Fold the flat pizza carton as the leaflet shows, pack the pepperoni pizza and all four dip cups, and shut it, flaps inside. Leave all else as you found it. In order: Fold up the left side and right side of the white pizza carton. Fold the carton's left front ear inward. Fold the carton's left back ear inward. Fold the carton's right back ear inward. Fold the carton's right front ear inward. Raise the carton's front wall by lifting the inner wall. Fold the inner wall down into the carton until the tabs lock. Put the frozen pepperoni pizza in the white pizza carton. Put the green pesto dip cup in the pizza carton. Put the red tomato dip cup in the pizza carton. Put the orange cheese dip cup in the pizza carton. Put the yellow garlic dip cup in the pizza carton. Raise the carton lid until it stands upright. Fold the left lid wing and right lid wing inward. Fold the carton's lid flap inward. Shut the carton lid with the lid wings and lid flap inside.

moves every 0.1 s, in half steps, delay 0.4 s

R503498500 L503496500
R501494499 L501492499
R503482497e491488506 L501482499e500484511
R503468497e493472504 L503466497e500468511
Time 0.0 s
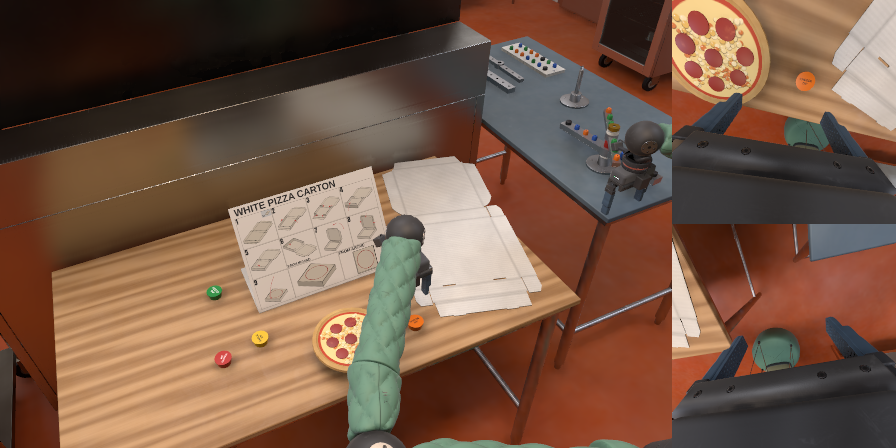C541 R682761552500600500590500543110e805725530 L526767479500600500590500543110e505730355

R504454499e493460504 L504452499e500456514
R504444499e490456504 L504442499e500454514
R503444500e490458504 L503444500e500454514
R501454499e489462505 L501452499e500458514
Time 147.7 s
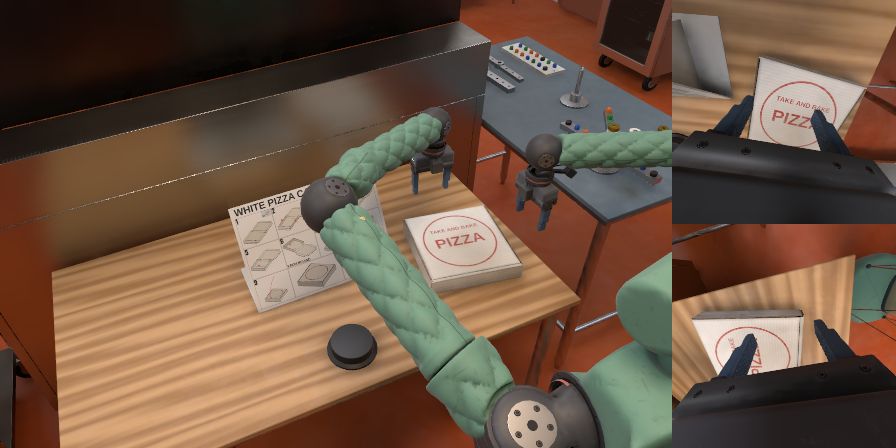C541 R616759540500600500539500408080e739696510 L554757575500600500597500523080e487682468

done
